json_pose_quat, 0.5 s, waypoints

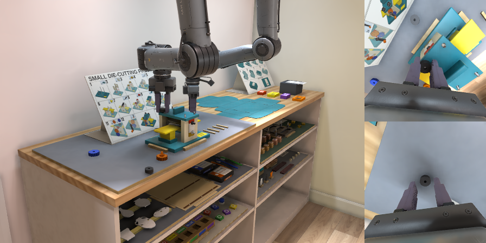R 352 -234 894, 0 0 -100, -70 71 0, 39. L 256 80 977, 0 -1 -100, -89 -46 0, 24. Base. Camera -578 988 1307, 60 -74 -30, -78 -63 0
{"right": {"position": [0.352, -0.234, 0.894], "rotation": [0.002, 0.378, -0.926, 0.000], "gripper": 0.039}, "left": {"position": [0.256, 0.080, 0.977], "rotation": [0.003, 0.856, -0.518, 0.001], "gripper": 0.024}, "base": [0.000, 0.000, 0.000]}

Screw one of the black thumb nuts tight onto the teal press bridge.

{"left": {"position": [0.257, 0.082, 0.976], "gripper": 0.037}}
